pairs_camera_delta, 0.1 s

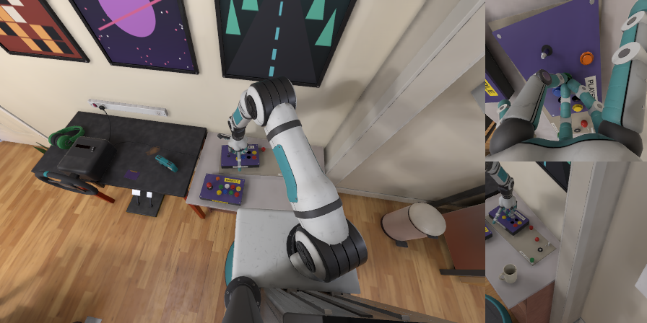R -23 -53 1070, 0 48 87, 93 -33 18, 5, tips 0 -10 145, 110 -36 131, 7 7 145, -7 8 145, -112 -37 130. Camera 971, 0 -49 -87

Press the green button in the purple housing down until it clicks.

position x=+0 y=+2 z=+1 rotation rx=-0.2 ry=+0.1 rz=+0.1 grip=-5 thumb thumb_x=+0 thumb_y=+10 thumb_z=-6 index index_x=-5 index_y=+2 index_z=+4 middle middle_x=-6 middle_y=-7 middle_z=-5 ring ring_x=+6 ring_y=-7 ring_z=-5 little little_x=+5 little_y=+2 little_z=+4
